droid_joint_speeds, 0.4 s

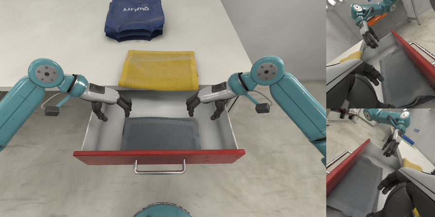R joints 46 37 -35 106 79 -81 -32, 462 -133 792, -12 8 -99, 22 97 5, 57, tips 15 11 124, 21 83 125, 4 83 125. L joints 42 40 -30 108 81 -81 -33, 458 160 792, -11 -9 -99, -25 97 -6, 57, tips 15 -11 124, 21 -83 125, 4 -83 125. Torso joints 199. Base. Head 0 56. Camera 187 0 1239, 56 0 -83, 0 -100 0

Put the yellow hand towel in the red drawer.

[0.08, -0.02, 0.01, -0.02, 0.01, -0.03, 0.02, 0.40, 0.000, 0.000, 0.000, 0.000, 0.000, 0.000, 0.000, 0.000, 0.000, 0.09, -0.02, 0.01, -0.02, 0.02, -0.05, 0.02, 0.41, 0.000, 0.000, 0.000, 0.000, 0.000, 0.000, 0.000, 0.000, 0.000, 0.000, 0.000, 0.000, 0.000, 0.00, 0.00]
